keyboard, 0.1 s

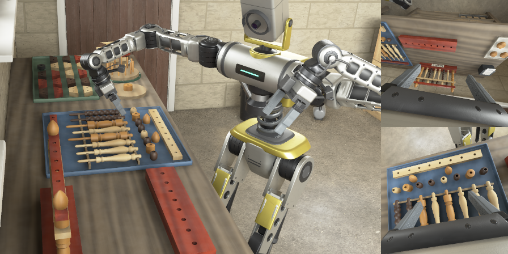R -224 763 1769, 48 87 14, 29 0 -96, 110. L 247 523 1182, -53 85 -6, 11 0 -99, 110. Base. Camera 918, 3 43 90, 100 -6 0

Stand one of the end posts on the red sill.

R> f14 s1 x40
